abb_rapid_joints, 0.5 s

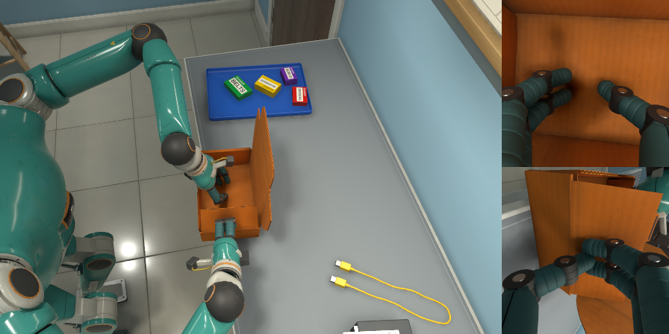R joints 61 66 -9 111 109 -65 -46, 522 -133 87, 18 85 -50, -6 52 85, 0, tips 0 0 134, 12 5 139, -12 6 140. L joints 131 45 -88 108 -103 83 -3, 533 15 22, 40 5 -92, -9 -99 -10, 25, tips 0 21 145, 12 -21 147, -12 -21 146. Torso joints 313. Base. Camera 466 -568 991, 13 54 -83, 98 -21 1
T_ROB_R: MoveAbsJ [60.8,66.0,-9.4,110.8,108.7,-65.3,-45.6], vmax, fine, tool0;
T_ROB_R: g_MoveTo 0.0;
T_ROB_R: Set_thumb [0.0,0.1,134.3];
T_ROB_R: Set_index [11.5,5.1,139.4];
T_ROB_R: Set_middle [-11.5,5.6,139.6];
T_ROB_L: MoveAbsJ [130.5,45.4,-87.7,108.3,-103.1,82.9,-2.9], vmax, fine, tool0;
T_ROB_L: g_MoveTo 25.1;
T_ROB_L: Set_thumb [0.0,21.0,144.9];
T_ROB_L: Set_index [11.5,-21.3,146.7];
T_ROB_L: Set_middle [-11.5,-21.2,146.0];
Set_torso [312.6];
Set_base [0.0,0.0,0.0];

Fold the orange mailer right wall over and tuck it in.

T_ROB_R: MoveAbsJ [55.4,58.9,-9.5,108.3,108.5,-61.1,-53.9], vmax, fine, tool0;
T_ROB_R: g_MoveTo 34.5;
T_ROB_R: Set_thumb [0.0,-28.6,146.9];
T_ROB_R: Set_index [11.5,27.6,148.6];
T_ROB_R: Set_middle [-11.5,21.7,146.7];
T_ROB_L: MoveAbsJ [129.5,45.2,-88.6,107.9,-103.9,82.2,-3.3], vmax, fine, tool0;
T_ROB_L: g_MoveTo 42.1;
T_ROB_L: Set_thumb [0.0,31.6,147.2];
T_ROB_L: Set_index [11.5,-21.7,146.5];
T_ROB_L: Set_middle [-11.5,-35.1,150.0];
Set_base [0.0,-0.1,0.0];
